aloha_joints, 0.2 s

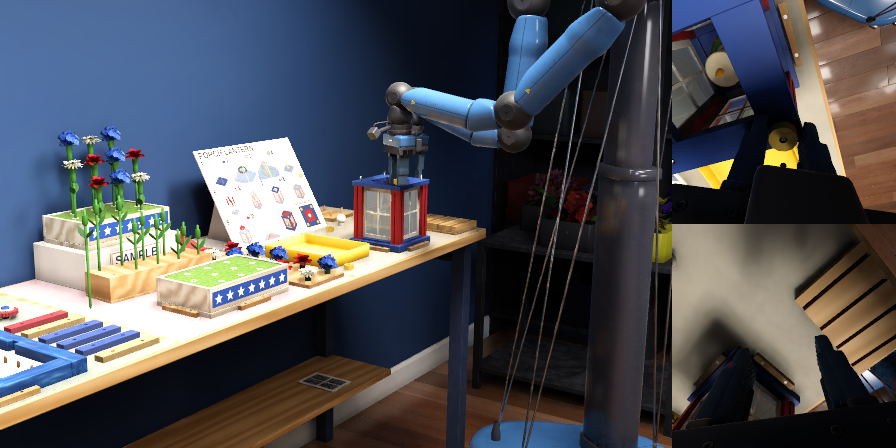R joints 45 -2 114 0 -109 -138, 323 -462 1008, 4 -4 -100, -100 -5 -4, 55. L joints -49 36 65 0 -101 -122, 448 -210 1036, 0 0 -100, -15 99 0, 31. Torso joints 845. Base. Camera 1296 2062 1425, -28 -94 -21, -96 28 0
[-0.858, 0.628, 1.130, -0.001, -1.755, -2.129, 0.33, 0.793, -0.036, 1.995, 0.000, -1.897, -2.413, 0.59, 0.845, 0.000, 0.000, 0.000]

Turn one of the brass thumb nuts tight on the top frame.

[-0.858, 0.630, 1.128, -0.002, -1.757, -1.641, 0.33, 0.792, -0.036, 1.995, 0.000, -1.897, -2.413, 0.59, 0.845, 0.000, 0.000, 0.000]
